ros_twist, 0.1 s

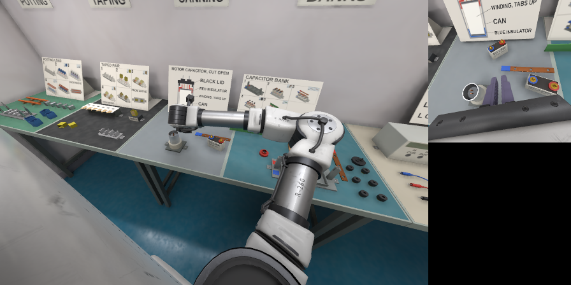R 665 409 150, 65 38 -66, 51 -86 0, 9. Base. Camera 242 41 535, 64 37 -67, 50 -87 0

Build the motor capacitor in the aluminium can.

twist: {linear: {x: 0.075, y: -0.192, z: 0.009}, angular: {x: -0.08, y: 0.01, z: -0.73}}
gripper: {position: 0.009}
cmd_vel: {linear: {x: 0.000, y: 0.000}, angular: {z: 0.00}}
